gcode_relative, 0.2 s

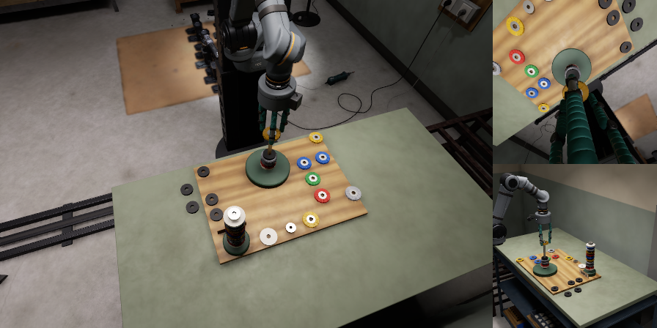R 493 -103 237, 1 1 -100, 10 -100 0, 56. Base. Camera 1012 -372 914, -53 19 -83, 33 94 0

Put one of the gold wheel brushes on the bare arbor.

G91 G1 X-0.3 Y0.0 Z-0.6 A0.0 B0.0 C0.0 S50.5
